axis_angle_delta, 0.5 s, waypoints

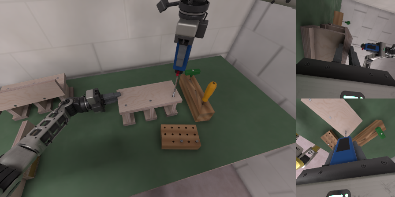R 484 -106 304, 0 0 -100, 93 -36 0, 42. L 488 136 107, 31 -95 0, 0 0 100, 18. Base. Head 0 50. Camera 117 0 536, 64 1 -77, 1 -100 0

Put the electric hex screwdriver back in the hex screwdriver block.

right position: 0.1 0.1 -1.9; gripper: 3.2
left position: -0.1 0.1 -0.5; rotation: 0.75 0.61 -0.26 0.4; gripper: 0.0
base: 0.0 0.0 0.0
head: 0.1 0.0
